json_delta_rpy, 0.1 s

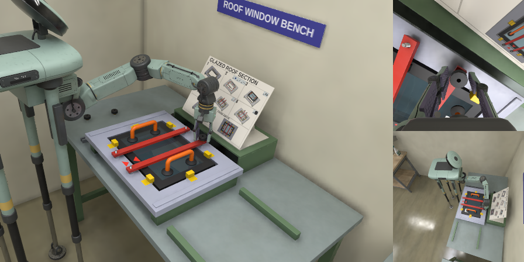R 601 -450 131, 1 0 -100, 42 -91 0, 44. Base. Camera -386 -1246 953, 65 55 -53, 68 -73 8

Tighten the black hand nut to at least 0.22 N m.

{"arm": {"position": {"x": -0.1, "y": 0.0, "z": -0.7}, "rotation": {"roll": -0.5, "pitch": 0.0, "yaw": 12.0}}}
